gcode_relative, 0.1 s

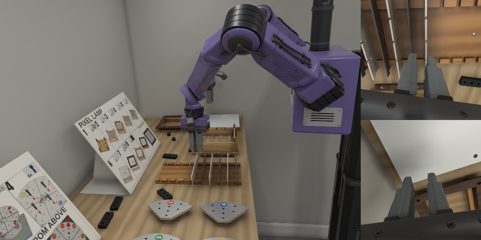R 531 -340 131, 0 0 -100, 0 100 0, 23. L 450 194 103, 0 0 -100, 100 -5 0, 15. Base. Camera 169 1060 531, 34 -88 -33, -94 -33 -8

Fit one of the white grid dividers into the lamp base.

T2 G91 G1 X0.4 Y2.2 Z-7.7 A-0.1 B0.0 C1.1 S15.4
